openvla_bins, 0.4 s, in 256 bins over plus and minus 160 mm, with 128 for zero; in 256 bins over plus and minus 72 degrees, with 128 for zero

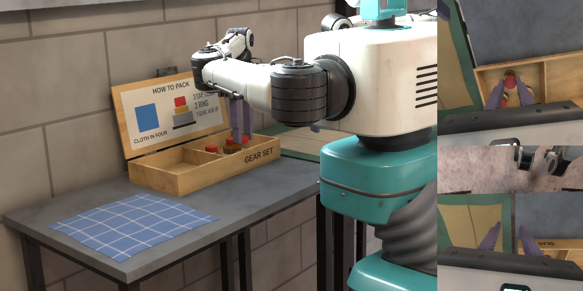R 276 -54 1566, -5 91 40, -80 20 -56, 52. L 65 -23 1602, 5 96 27, -69 23 -68, 32. Base. Camera 486, -5 -96 -27

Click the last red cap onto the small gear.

128 128 128 128 128 128 103 130 146 133 128 128 128 0 128 128 128
